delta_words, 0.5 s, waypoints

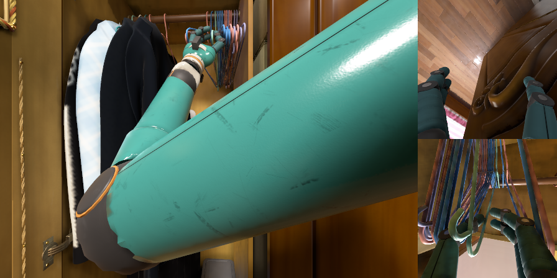R 7 -322 483, 31 -83 46, -95 -24 20, 9, tips 0 -14 146, 12 12 147, -12 12 146. L -444 -175 50, 0 100 0, 75 0 66, 126, tips 0 75 145, 12 -74 147, -12 -74 147. Head -41 0. Camera -56, 0 0 100, 100 0 0

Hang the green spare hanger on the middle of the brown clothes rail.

R right 11 up 2 near 3 close 1t500501499i500500500m500500500 L right 0
